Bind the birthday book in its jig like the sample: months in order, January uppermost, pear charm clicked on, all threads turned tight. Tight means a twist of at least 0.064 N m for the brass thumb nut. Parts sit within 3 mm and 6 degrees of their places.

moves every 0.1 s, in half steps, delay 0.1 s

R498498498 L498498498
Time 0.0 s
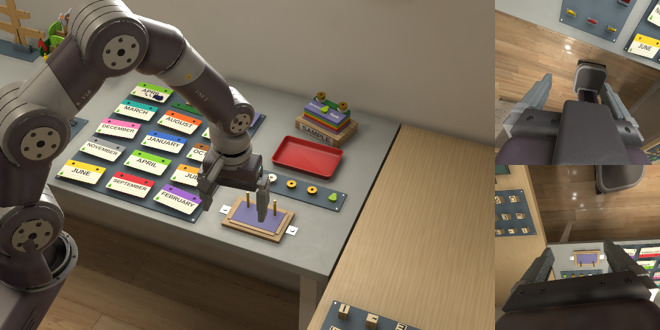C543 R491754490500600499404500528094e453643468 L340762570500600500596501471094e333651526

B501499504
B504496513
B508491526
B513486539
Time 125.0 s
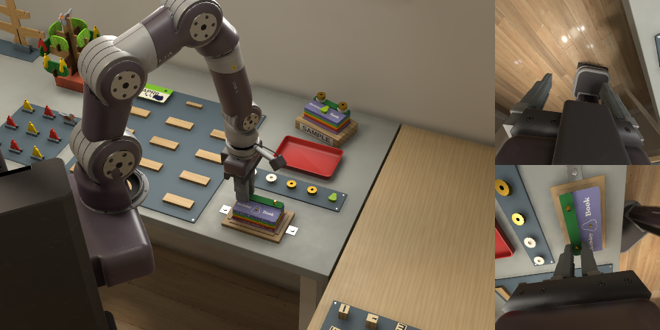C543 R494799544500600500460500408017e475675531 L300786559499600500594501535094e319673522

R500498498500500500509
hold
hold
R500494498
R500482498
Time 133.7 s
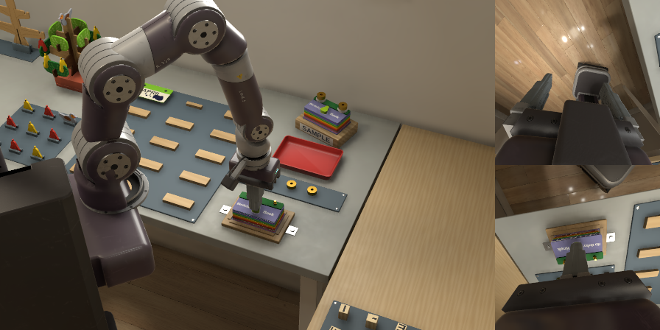C543 R499796534500600500408500538000e477673524 L300786559499600500594501535094e319673522

R500506498
R498508498
R498510498
R498514498
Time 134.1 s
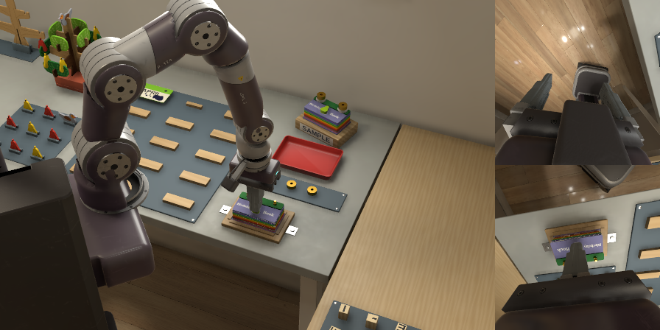C543 R499797534500600500408500538000e478674524 L299786559500600500594500535094e319673522

R498518498
R498518498500500500500
hold
hold
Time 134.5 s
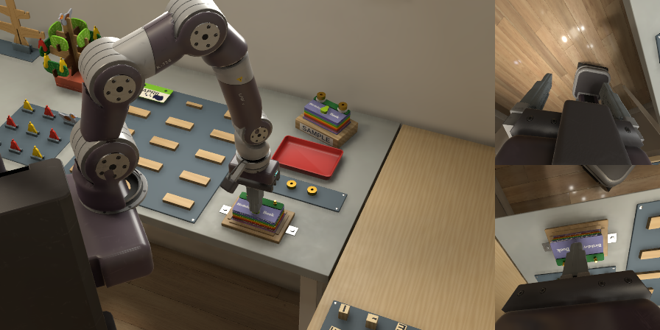C543 R499798533501600500408501538000e478675524 L299786558500600500594500535094e319673522

hold
hold
R498508498
R498498500
R498488502
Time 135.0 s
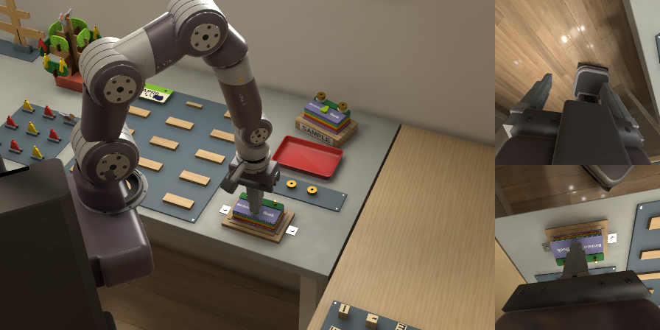C543 R499798533501600500408501538000e478674524 L299786559500600500594500535094e319673522

R498478508500494500540
R497476526500470500500
R496480548500442500500
R495490570500416500500
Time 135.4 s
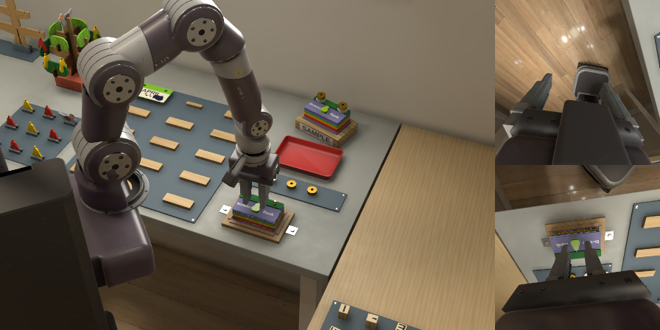C543 R499794537500600500403500525040e475672526 L300786559499600500594501535094e319673522

R495500584500396500500
R492512590500388500500
R492520590502388500500
R495522584502394500500
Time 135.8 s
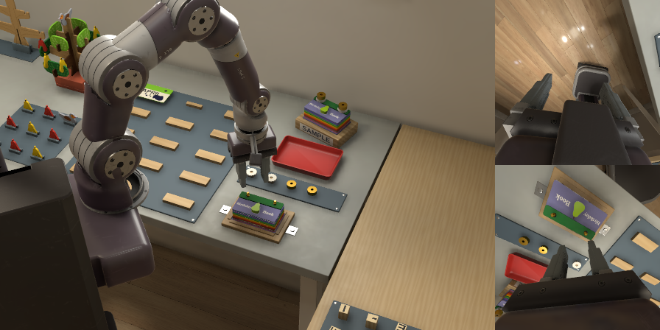C543 R498796557500600499417500445040e474676537 L300786559499600500594501535094e319673522

R495524574502404500500
R496520554502430500500
R497512534502456500500
R497504516502478500500
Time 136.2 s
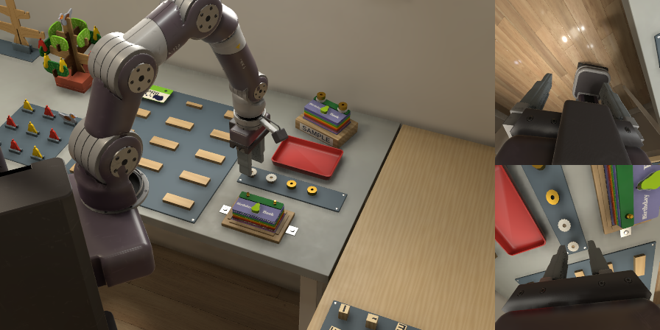C543 R497800569500600499454499411040e474681545 L300786559499600500594501535094e319673522

R498502506
hold
hold
R500498498
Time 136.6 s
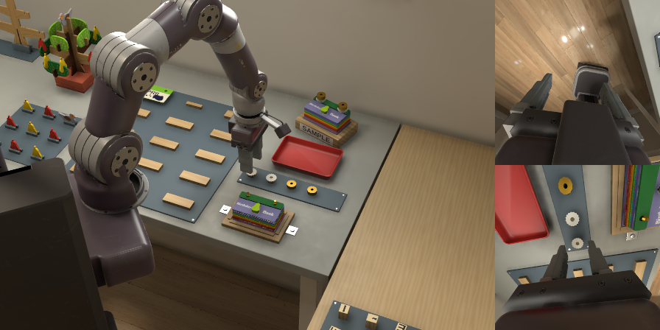C543 R497800570500600500459500409040e474681546 L300786559499600500594501535094e319673522

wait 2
R498510498
R498522498
R498528496
R500524498
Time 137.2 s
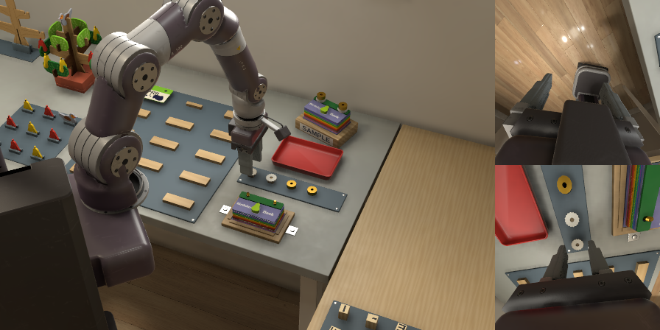C543 R497804570500600500459500409040e475684547 L300786559499600500594501535094e319673522

R500516498
R500506498
hold
hold
